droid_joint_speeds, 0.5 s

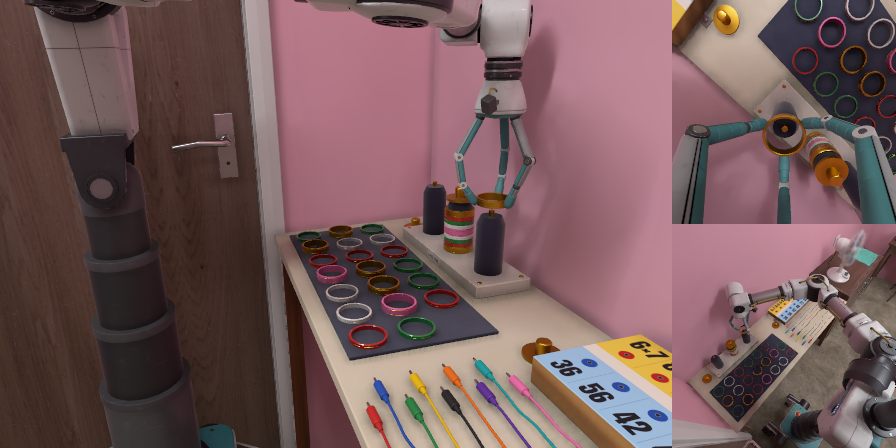R joints 84 29 -92 86 85 -84 -48, 648 -120 166, 0 0 -100, -26 97 0, 53, tips 0 -32 199, 28 17 199, -28 17 199. Torso joints 428. Base. Camera 170 -869 416, 23 92 -32, 97 -25 -4

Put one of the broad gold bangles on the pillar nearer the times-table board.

[-0.10, -0.03, -0.08, -0.07, -0.08, 0.14, -0.02, 0.79, 0.000, 0.000, 0.000, 0.000, 0.000, 0.000, 0.000, 0.000, 0.000, 0.001, 0.000, 0.000, 0.000]
